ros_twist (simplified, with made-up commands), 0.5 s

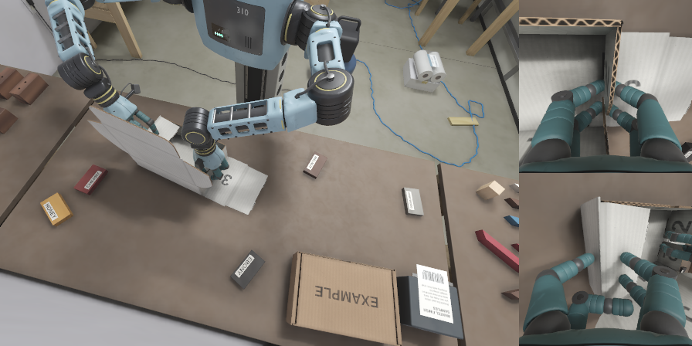R 477 -125 873, 0 45 -89, -1 89 45, 33, tips 19 -22 127, 19 27 130, -19 27 131, -19 22 85. L 472 109 821, 0 7 -100, 0 100 7, 0, tips 19 6 129, 19 -7 129, -19 -10 131, -19 5 128. Base. Camera 728 350 1489, -43 -15 -89, -43 90 6

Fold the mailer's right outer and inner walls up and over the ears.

right_twist: {linear: {x: 0.001, y: 0.005, z: -0.022}, angular: {x: -1.13, y: -0.02, z: 0.01}}
right_gripper: {position: 0.040}
right_thumb: {thumb_x: 0.000, thumb_y: 0.000, thumb_z: 0.000}
right_index: {index_x: 0.000, index_y: 0.006, index_z: 0.002}
right_middle: {middle_x: 0.000, middle_y: 0.000, middle_z: 0.000}
right_ring: {ring_x: 0.000, ring_y: 0.000, ring_z: 0.000}
left_twist: {linear: {x: -0.002, y: 0.016, z: -0.001}, angular: {x: -0.07, y: 0.01, z: -0.01}}
left_gripper: {position: 0.000}
left_thumb: {thumb_x: 0.000, thumb_y: 0.000, thumb_z: 0.000}
left_index: {index_x: 0.000, index_y: 0.000, index_z: 0.000}
left_middle: {middle_x: 0.000, middle_y: 0.000, middle_z: 0.000}
left_ring: {ring_x: 0.000, ring_y: 0.000, ring_z: 0.000}
cmd_vel: {linear: {x: 0.000, y: 0.000}, angular: {z: 0.000}}
